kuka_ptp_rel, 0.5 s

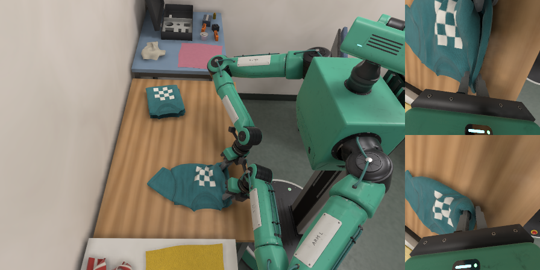R joints 73 20 -104 125 -137 88 169, 416 -4 26, 38 6 -92, -79 -50 -35, 16. L joints 64 47 -97 137 34 -83 4, 412 142 27, 40 -8 -91, -92 0 -40, 16. Torso joints 627. Base. Camera 570 647 999, -5 -65 -76, -100 2 5

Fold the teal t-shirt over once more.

R: PTP_REL {A1 -2.69, A2 0.47, A3 2.78, A4 0.59, A5 -0.65, A6 2.43, A7 -1.80}
R: GRIP(21.9)
L: PTP_REL {A1 0.11, A2 -0.15, A3 0.08, A4 0.59, A5 0.47, A6 -0.77, A7 0.31}
L: GRIP(22.0)
